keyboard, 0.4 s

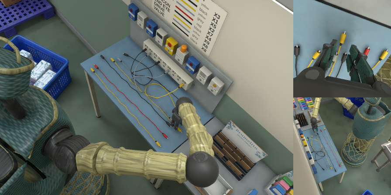R 262 1359 596, 1 100 -1, -75 0 -66, 35. Base. Camera 2272, 5 87 49, 100 -6 0

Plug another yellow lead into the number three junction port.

> d2 f11 w2 e2 x12
